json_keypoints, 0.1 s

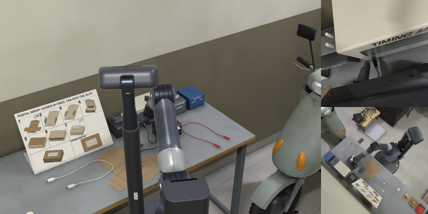R 718 74 48, 47 25 -85, 45 -89 -1, 29. Base. Camera -1000 165 1241, 84 -9 -53, -12 -99 -2
{"arm": {"points": [661.8, 44.3, 149.7, 706.7, 95.7, 48.0, 729.1, 51.9, 47.6]}, "base": [0.0, 0.0, 0.000]}

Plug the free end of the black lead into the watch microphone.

{"arm": {"points": [654.7, 37.7, 181.9, 697.6, 90.1, 80.1, 720.7, 50.1, 79.7]}, "base": [0.3, 0.1, 0.000]}
